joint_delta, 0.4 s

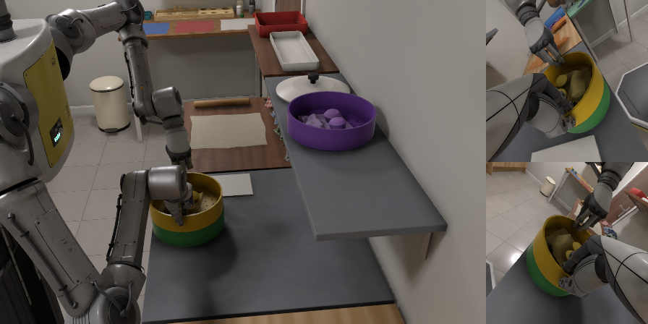R joints 24 28 -67 129 30 -69 -1, 363 46 108, 7 2 -100, 9 100 3, 0, tips 17 44 134, 26 59 136, 7 60 136, -11 47 60. L joints 44 84 -102 135 22 -16 15, 357 256 110, 6 1 -100, -21 98 0, 0, tips 17 -42 133, 26 -58 137, 7 -59 136, -11 -47 60. Torso joints 859. Base. Camera 464 -963 919, 6 84 -54, 100 -9 -3

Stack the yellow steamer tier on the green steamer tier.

R500500499500500499499505t499496500i500504499m500504499r500499500 L501501499499501499498504t499503500i499496499m500496499r500500500 B500500500
